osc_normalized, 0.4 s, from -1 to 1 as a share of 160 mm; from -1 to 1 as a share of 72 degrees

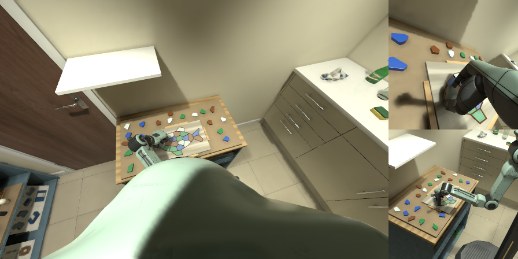R 522 148 56, -2 -3 -100, 79 -62 0, 24, tips 20 26 148, 20 84 150, 8 54 76, -14 51 67. Base. Camera 98 -12 862, 52 -9 -85, -17 -99 0

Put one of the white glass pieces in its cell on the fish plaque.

[0.000, 0.000, -0.009, 0.000, 0.000, 0.000, 0.56, -0.004, -0.055, 0.007, -0.009, 0.055, 0.005, 0.000, 0.000, 0.000, 0.000, 0.000, 0.000, 0.000, 0.000, 0.000]
